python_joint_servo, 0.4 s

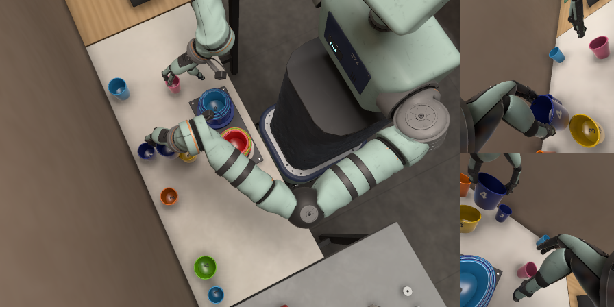R joints 115 67 -104 128 -145 88 -95, 485 -174 144, 0 1 -100, 95 -30 -1, 80, tips 13 -7 104, 17 86 105, 3 86 105. L joints 83 29 -52 82 80 -84 44, 605 -23 150, 8 7 -99, -72 69 -1, 55, tips 13 -7 105, 18 -77 107, 3 -72 105. Torso joints 200. Base. Camera 546 258 1050, -9 -20 -98, -90 44 -1
right.servo_j([2.006, 1.166, -1.823, 2.237, -2.530, 1.532, -1.659])
right.gripper.move(0.080)
right.move_thumb(0.013, -0.007, 0.104)
right.move_index(0.017, 0.086, 0.105)
right.move_middle(0.003, 0.086, 0.105)
left.servo_j([1.447, 0.510, -0.908, 1.433, 1.404, -1.473, 0.761])
left.gripper.move(0.055)
left.move_thumb(0.013, -0.007, 0.105)
left.move_index(0.018, -0.077, 0.107)
left.move_middle(0.003, -0.072, 0.105)
torso.move(0.200)
base.move(0.000, 0.000, 0.000)

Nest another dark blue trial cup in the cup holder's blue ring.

right.servo_j([2.005, 1.281, -1.866, 2.161, -2.507, 1.612, -1.642])
right.move_thumb(0.013, -0.007, 0.105)
left.servo_j([1.522, 0.505, -0.984, 1.724, 1.454, -1.708, 1.246])
left.gripper.move(0.040)
left.move_thumb(0.012, -0.016, 0.105)
left.move_middle(0.004, -0.064, 0.104)
